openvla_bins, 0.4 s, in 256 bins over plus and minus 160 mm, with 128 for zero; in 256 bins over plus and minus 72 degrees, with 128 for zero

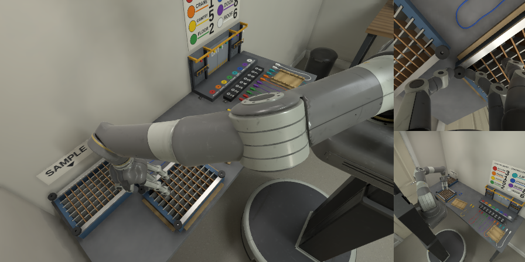R -201 202 745, 7 64 77, 99 -13 2, 21, tips 0 -23 176, 30 94 176, 0 22 178, -30 95 176. Base. Camera 1556, -7 -64 -77

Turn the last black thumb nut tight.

127 119 117 127 120 118 50 128 119 130 128 128 128 128 138 131 128 128 128 128 128 128
